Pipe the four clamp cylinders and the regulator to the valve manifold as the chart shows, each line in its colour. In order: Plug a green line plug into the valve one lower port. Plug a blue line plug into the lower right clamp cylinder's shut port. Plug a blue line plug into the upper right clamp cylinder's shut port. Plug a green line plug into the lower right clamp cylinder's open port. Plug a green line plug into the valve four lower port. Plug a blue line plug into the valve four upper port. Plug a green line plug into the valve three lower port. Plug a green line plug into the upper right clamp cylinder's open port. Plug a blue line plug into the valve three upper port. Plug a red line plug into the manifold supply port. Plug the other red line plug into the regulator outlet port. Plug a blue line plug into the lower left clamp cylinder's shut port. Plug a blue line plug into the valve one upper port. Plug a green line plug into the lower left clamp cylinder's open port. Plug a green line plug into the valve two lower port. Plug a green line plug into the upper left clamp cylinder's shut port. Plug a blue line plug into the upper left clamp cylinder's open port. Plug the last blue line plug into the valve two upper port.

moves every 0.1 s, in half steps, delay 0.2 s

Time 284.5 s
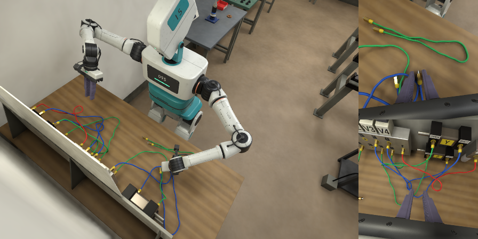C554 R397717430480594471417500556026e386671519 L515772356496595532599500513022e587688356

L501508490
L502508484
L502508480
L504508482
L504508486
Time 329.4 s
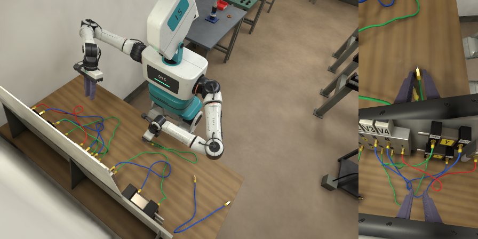C554 R397717430480594471417500556026e386671519 L473773401468593517546500589026e559703352

hold
L500502500500500500474
hold
hold
hold
hold
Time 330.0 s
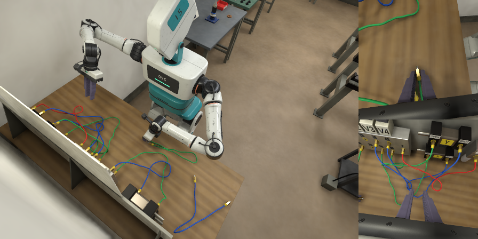C554 R397717430480593471417500556026e386671519 L473774401467593517546500589015e560704352

hold
L500490498
L500478498
L500458500
L496442498500498500500
L487430488500488500500e489456495
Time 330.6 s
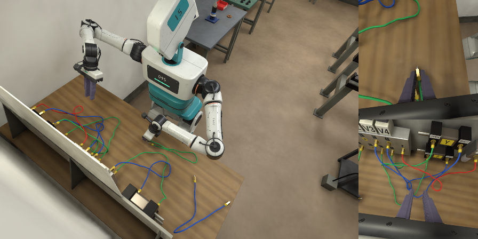C554 R397717430480594471417500556026e386671519 L473770401467593517546500589015e560703352

L476424479500476498500
L462428463500460498500
L450434448500446498500
L441438439498436498500
L435440434498430498500
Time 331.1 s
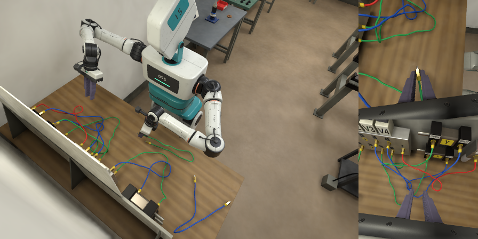C554 R397717430480594471417500556026e386671519 L465749393465593507517499598015e554690351

L435442432498428500500
L437444430498428500500
L437454432500428500500e431456522
L439466435500428500500e431466526
L446488442498436500500e432482529
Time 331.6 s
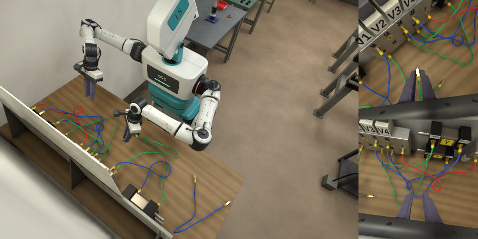C554 R397717430480593471417500556026e386671519 L448734374471594484451499587015e535679355

L455512451500446500500
L466538462500462500500
L479560473498476500500
L489578487498488502500
L495586493
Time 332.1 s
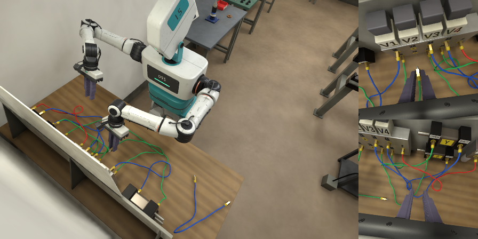C554 R397717430480593471417500556026e386671519 L437737362481595474419500559015e522678360

L495580493
L493566489
L491546487
L491528487
L493514489
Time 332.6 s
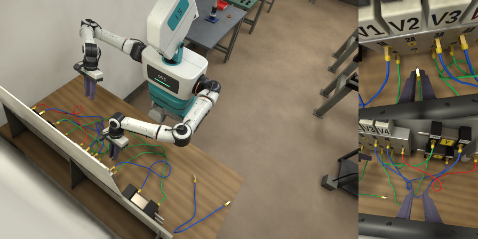C554 R397717430480593471417500556026e386671519 L435758360482595473417500556015e520689361

L495506493
L496500496
hold
hold
hold
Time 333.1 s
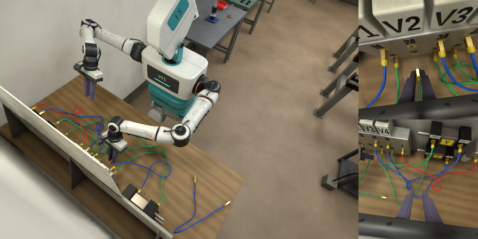C554 R397717430480594471417500556026e386671519 L433760357482594473417500556015e519691362

L495500491
L490500483500500498500
L485500474502498498500
L481500470
L483500474
L485498476
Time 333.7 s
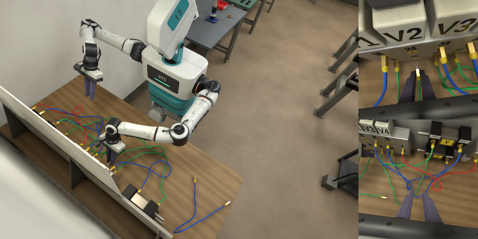C554 R397717430480594471417500556026e386671519 L431760353483595474417500555015e516691363

L484498478
L486498480
L486496480
L486496478
hold
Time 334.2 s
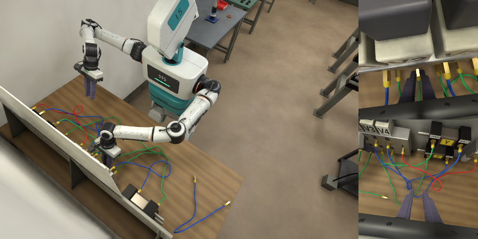C554 R397717430480593471417500556026e386671519 L428760348484596475417500555015e513691366

L491496487
L495498493
L500500498
L500500500
hold
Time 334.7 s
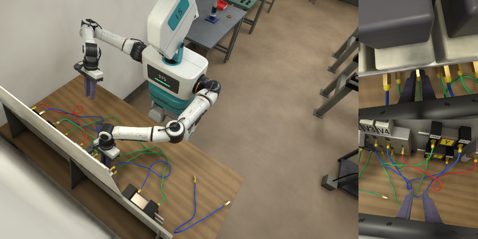C554 R397717430480593471417500556026e386671519 L427760348483595474417500555015e514691365

hold
L500500500500500500511
hold
hold
hold
L502496502
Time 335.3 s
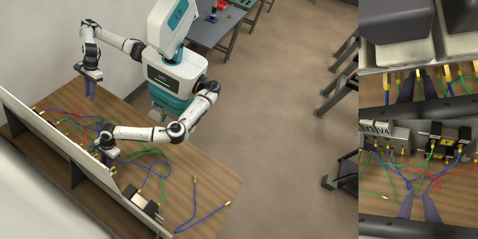C554 R397717430480594471417500556026e386671519 L427760348483595474417500556026e514691365

L503488506
L509472511
L514456518
L517442524
L519432530
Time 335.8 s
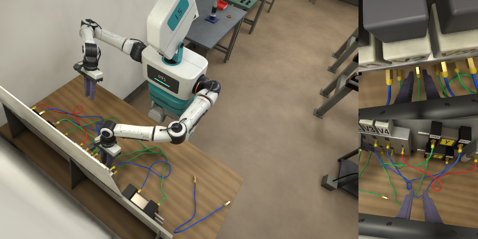C554 R397717430480594471417500556026e386671519 L429754350482595473417500555026e516688364

L522428535500504500500
L522434541500510498500
L519448544500520498500
L516464552500536498500
L513480560500550500500
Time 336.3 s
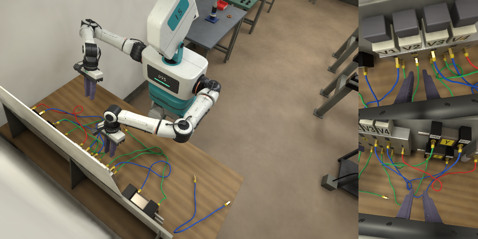C554 R397717430480594471417500556026e386671519 L435737360480595475422500562026e521679361

L512496568502562500500
L512510572502568498500
L512520574500570498500
L512532574500570498500
L514544574502570498500
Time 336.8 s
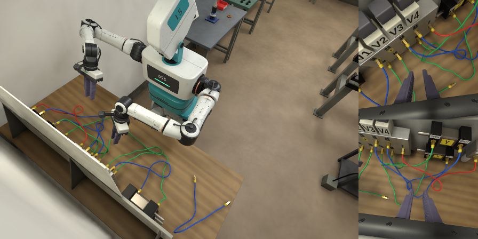C554 R397717430480594471417500556026e386671519 L438736377470595488463501593026e526680358

L516552574502570500500
L516556572502570500500
L516556572502568500500
L516556570500568500500
L515554562500560500500
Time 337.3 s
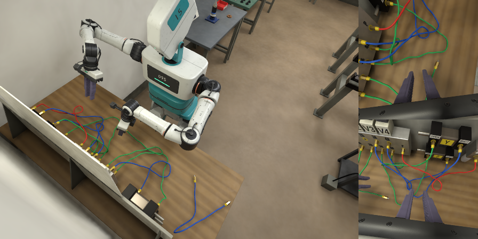C554 R397717430480594471417500556026e386671519 L442750399470595511535500594026e529691357

L513548548500546498500
L509536531500530498500
L506526517502516500500
L501516506502508500500
L500506502500502500500
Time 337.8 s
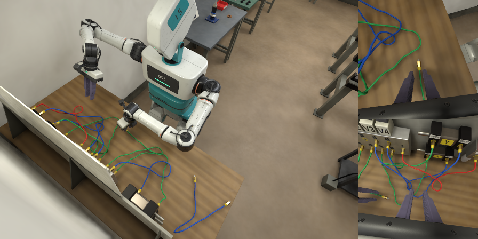C554 R397717430480594471417500556026e386671519 L445761411477595521567500574026e526697359

hold
hold
hold
L494508503502500502500
L489518511
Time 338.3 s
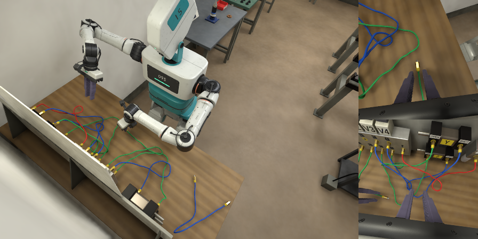C554 R397717430480594471417500556026e386671519 L445763411477595522569500573026e525699359

L482530516502502502500
L480536520504502504500
L486536515
L493528505
L498520502
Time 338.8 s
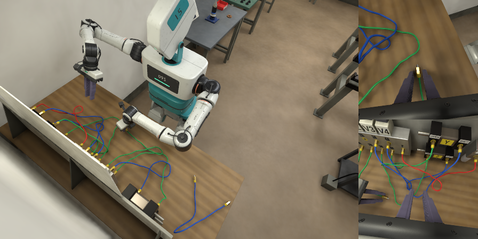C554 R397717430480594471417500556026e386671519 L441770415475594524569500572026e523704362

L498512500
L500506500
hold
hold
L500500500500500500474
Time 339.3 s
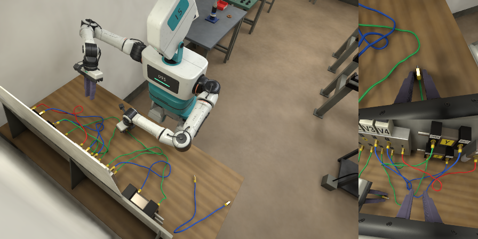C554 R397717430480593471417500556026e386671519 L440774415474594524569500572026e523706362

hold
hold
hold
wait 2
L500490502
L500478500
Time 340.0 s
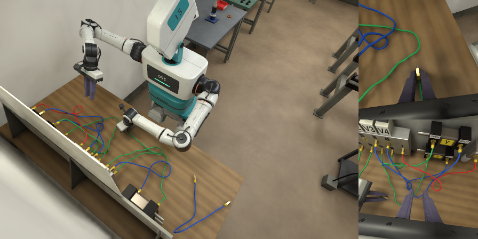C554 R397717430480594471417500556026e386671519 L440774415474594524569500572015e523706362

L500458500
L501442494500496500500
L508432483500490500500
L516432468500482498500
L524438446500468498500e541458475
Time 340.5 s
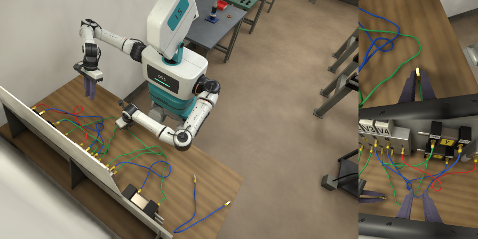C554 R397717430480594471417500556026e386671519 L441763414474594523568501574015e523701361

L532448427500458498500e556462472
L540454416500450498500e565470473
L543458408500446498500e567470477
L545460404498444498500
L545460404498444498500
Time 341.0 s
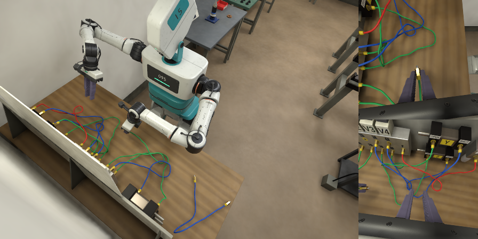C554 R397717430480593471417500556026e386671519 L449747396468594513536500593015e536691354

L545458404500444498500
L547460405500444498500
L549462405498444496500
L549464403498444498500
L549470403500442498500
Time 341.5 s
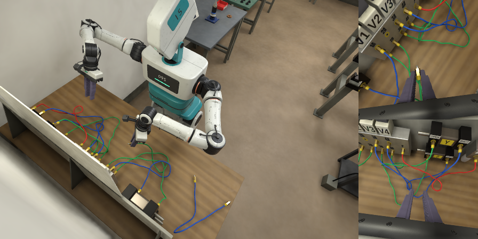C554 R397717430480593471417500556026e386671519 L464735367468594493477500597015e557683351

L550476401500442498500
L552482401500442496500
L549488403498444498500
L538496414498454498500e518490502
L524502428500464498500
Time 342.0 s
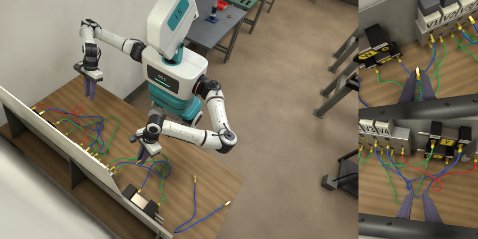C554 R397717430480593471417500556026e386671519 L478729340477595478430500571015e566680351

L510504449500478500500
L498508466498490500500
L494506479498496500500
L493502491
L496500496
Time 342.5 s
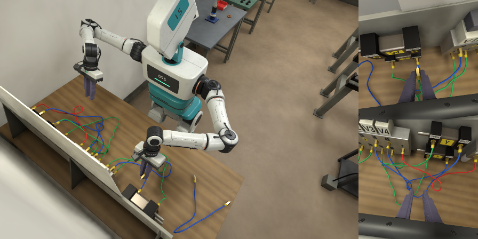C554 R397717430480593471417500556026e386671519 L480730327482595474417500556015e566679351

hold
hold
hold
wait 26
L495500491500500498500
L490500483
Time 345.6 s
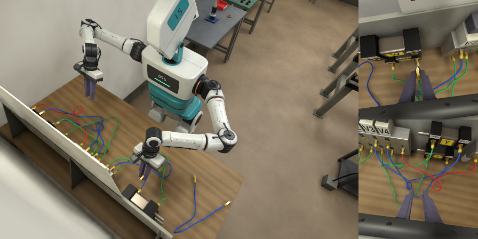C554 R397717430480594471417500556026e386671519 L480730327482595474417500556015e565680351

L485500474502498498500
L481498470
L483498472
L485498476
L486498480
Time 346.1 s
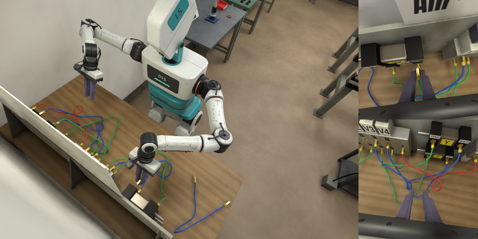C554 R397717430480594471417500556026e386671519 L476730320484596476417500555015e559679351

L486496480
L486496480
L486496480
L488496483
hold
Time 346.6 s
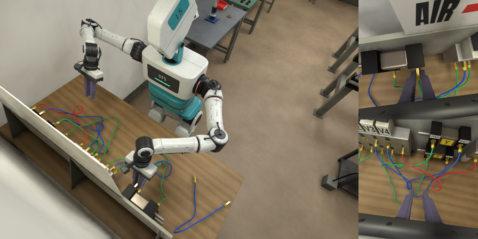C554 R397717430480593471417500556026e386671519 L474730317485596477417500555015e555679351

L497498494
L500500500
hold
hold
L500498500
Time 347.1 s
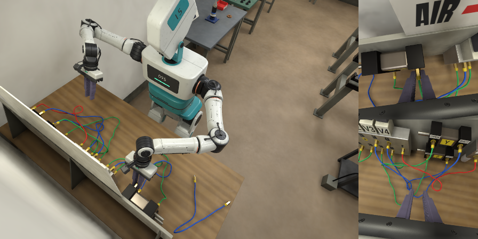C554 R397717430480594471417500556026e386671519 L474730317484596475417500555015e556679351

hold
hold
hold
L500500500500500500511
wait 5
L504496504
L507490511
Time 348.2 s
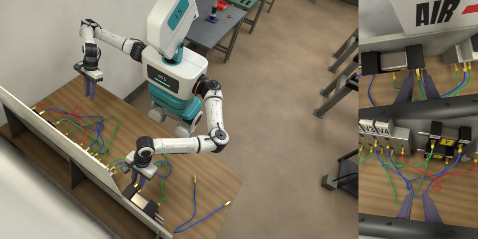C554 R397717430480594471417500556026e386671519 L474730317484596475417500555026e556679351

L514480520
L525472531500498500500
L538466535500490500500
L551466530500480500500
L567474516500466498500
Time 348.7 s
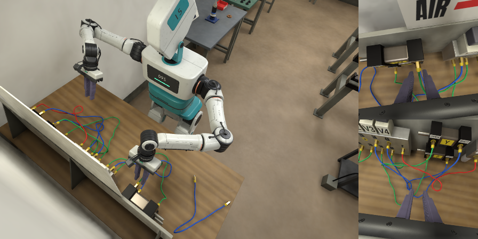C554 R397717430480594471417500556026e386671519 L479724323484595474415500553026e562677351

L581484499502450498500
L590494484502438500500
L595498477500430500500e545494509
L597500475500428498500e543492511
L597500477500428498500
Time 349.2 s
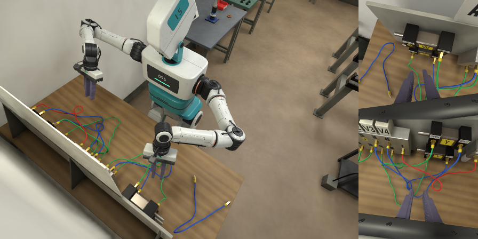C554 R397718430480594471417500556026e386671519 L502720322498595470400500506026e575675353

L597506477500428498500e537496510
L597516477500428498500e539494512
L595528479498430500500e539504512
L593542480498430500500
L593552480500430498500
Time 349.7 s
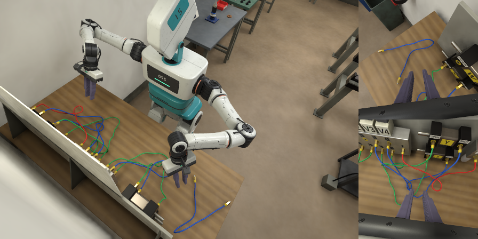C554 R397717430480593471417500556026e386671519 L526723317516595475415500447026e584674356

L593558480500430498500
L591560480500430498500
L591560480498430498500
L589560482498432498500
L588558484498432500500
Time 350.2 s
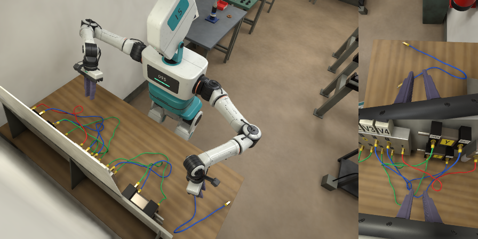C554 R397717430480593471417500556026e386671519 L552738311529595491468501405026e593680359

L586558484500432500500
L582560483500434500500
L572558484498442498500
L558550486498454498500
L539538492498468500500
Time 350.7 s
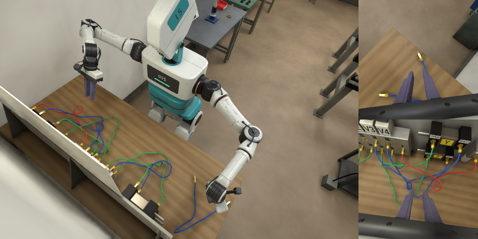C554 R397717430480593471417500556026e386671519 L577756306529595512537501407026e598687361

L521526494498484500500
L508516497500494500500e498498500
hold
hold
hold
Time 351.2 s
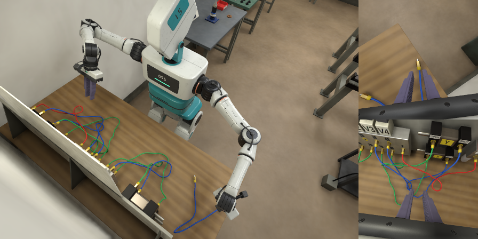C554 R397717430480593471417500556026e386671519 L583763305527595517551501414026e597688361

hold
L508508503
L517518508500498500500
L527528513
L529536513500498498500
L519536508
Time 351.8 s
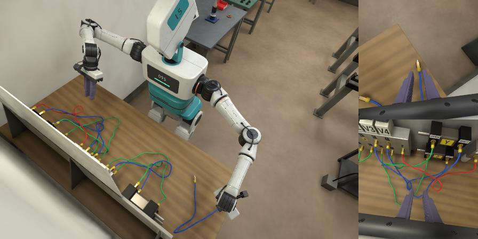C554 R397717430480594471417500556026e386671519 L585765306527595517552500414026e600689362

L509530505500498500500
L504520502
L502514500
hold
hold
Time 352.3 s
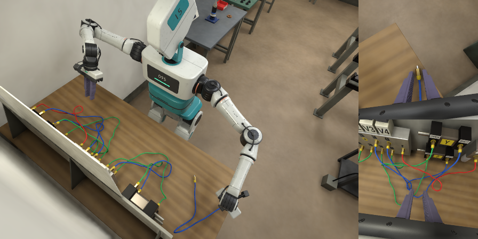C554 R397717430480593471417500556026e386671519 L589773308527595517553500415026e601691363

L500500500500500500474
hold
hold
hold
hold
hold
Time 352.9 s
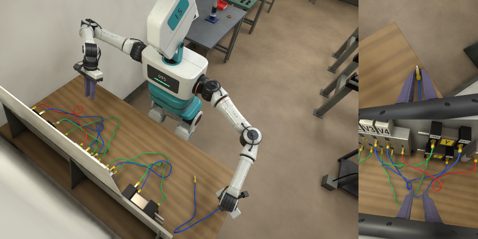C554 R397717430480594471417500556026e386671519 L589774308527595517553500415015e600691363

hold
hold
L500490500
L500476500
L498458500
L496442502500504500500
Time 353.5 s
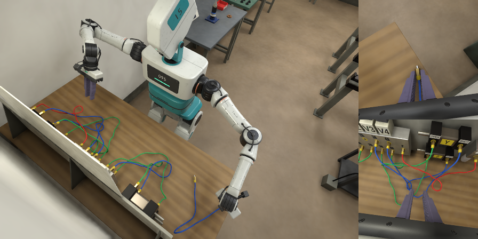C554 R397717430480594471417500556026e386671519 L589772308527595517553500415015e601691363

L488432501500514500500
L478430501500524500500
L462438502502540500500
L447448504502554498500
L437454503500562498500
